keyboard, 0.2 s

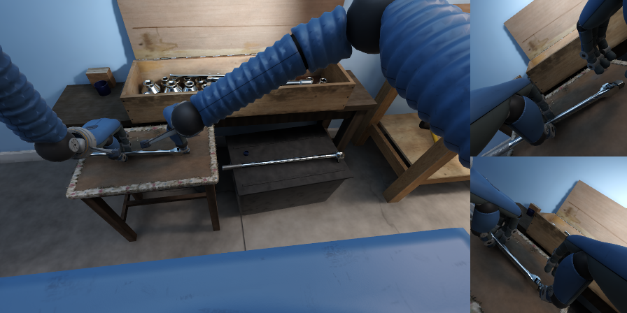R -196 613 563, -5 99 14, -35 -14 93, 44, tips 27 41 198, 37 110 200, 7 111 200, -22 112 194. L -425 655 542, -2 99 15, 11 16 -98, 10, tips 27 -55 198, 38 -91 200, 7 -91 199, -22 -92 193. Camera 1240, 0 78 62, 100 0 0

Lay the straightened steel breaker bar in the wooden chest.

R> d36 r21 w5 i4 e2 j1 z7 ring 0 2 0 L> d1 r10 i2 l1 x10
